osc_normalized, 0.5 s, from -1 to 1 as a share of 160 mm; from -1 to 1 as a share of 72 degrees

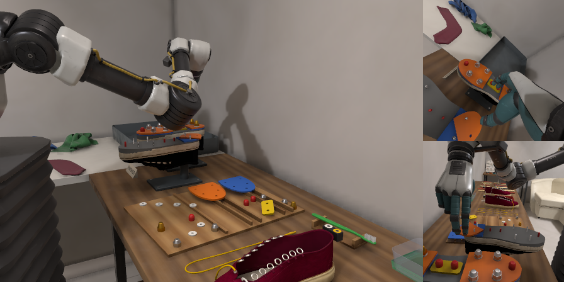R 495 -475 226, -6 -2 -100, 89 45 -6, 80, tips 15 -1 125, 24 94 126, 7 94 125, -10 40 66, -21 39 59. Base. Camera -732 -453 418, 97 -10 -24, -10 -99 -1

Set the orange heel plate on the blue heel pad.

[-0.342, -0.127, -0.079, 0.021, -0.034, 0.504, -0.67, 0.000, 0.000, 0.000, 0.000, 0.000, 0.000, 0.000, 0.000, 0.000, 0.000, 0.000, 0.000, 0.000, 0.000, 0.000, 0.000, 0.000, 0.000]
